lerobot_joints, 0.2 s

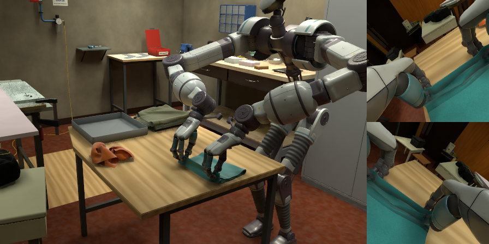R joints 99 23 -96 100 29 -71 82, 737 98 762, 6 1 -100, 99 15 6, 4, tips 23 48 152, 30 72 154, 6 73 154. L joints 115 60 -118 111 29 -45 82, 725 290 761, 7 -1 -100, -100 2 -7, 0, tips 22 -53 151, 30 -74 154, 6 -70 153. Torso joints 419. Base. Camera 1522 1250 1372, -53 -79 -31, -83 55 3
{"right_j1.pos": 99.2, "right_j2.pos": 22.6, "right_j3.pos": -96.0, "right_j4.pos": 99.8, "right_j5.pos": 28.7, "right_j6.pos": -70.5, "right_j7.pos": 82.0, "right_grip.pos": 3, "right_thumb_x.pos": 22.7, "right_thumb_y.pos": 48.3, "right_thumb_z.pos": 151.9, "right_index_x.pos": 30.3, "right_index_y.pos": 72.2, "right_index_z.pos": 154.4, "right_middle_x.pos": 6.1, "right_middle_y.pos": 72.7, "right_middle_z.pos": 153.9, "left_j1.pos": 115.3, "left_j2.pos": 60.1, "left_j3.pos": -117.6, "left_j4.pos": 110.7, "left_j5.pos": 29.5, "left_j6.pos": -45.3, "left_j7.pos": 82.5, "left_grip.pos": 0, "left_thumb_x.pos": 22.4, "left_thumb_y.pos": -52.7, "left_thumb_z.pos": 150.7, "left_index_x.pos": 29.7, "left_index_y.pos": -73.9, "left_index_z.pos": 154.1, "left_middle_x.pos": 6.1, "left_middle_y.pos": -70.4, "left_middle_z.pos": 152.9, "t1.pos": 419.1, "forward.pos": 0.0, "left.pos": 0.0, "turn_left.pos": 0.0}

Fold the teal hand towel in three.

{"right_j1.pos": 99.4, "right_j2.pos": 23.5, "right_j3.pos": -96.6, "right_j4.pos": 102.2, "right_j5.pos": 25.8, "right_j6.pos": -70.4, "right_j7.pos": 83.4, "right_grip.pos": 0, "right_thumb_x.pos": 25.0, "right_thumb_y.pos": 74.9, "right_thumb_z.pos": 140.6, "right_index_x.pos": 28.9, "right_index_y.pos": 52.9, "right_index_z.pos": 147.0, "right_middle_x.pos": 6.0, "right_middle_y.pos": 64.4, "right_middle_z.pos": 150.5, "left_j1.pos": 114.2, "left_j2.pos": 61.6, "left_j3.pos": -116.6, "left_j4.pos": 113.2, "left_j5.pos": 24.7, "left_j6.pos": -46.5, "left_j7.pos": 85.2, "left_grip.pos": 0, "left_thumb_x.pos": 25.4, "left_thumb_y.pos": -75.6, "left_thumb_z.pos": 140.7, "left_index_x.pos": 28.7, "left_index_y.pos": -53.8, "left_index_z.pos": 146.1, "left_middle_x.pos": 6.6, "left_middle_y.pos": -64.4, "left_middle_z.pos": 150.4, "t1.pos": 419.7, "forward.pos": 0.1, "left.pos": 0.1, "turn_left.pos": 0.0}
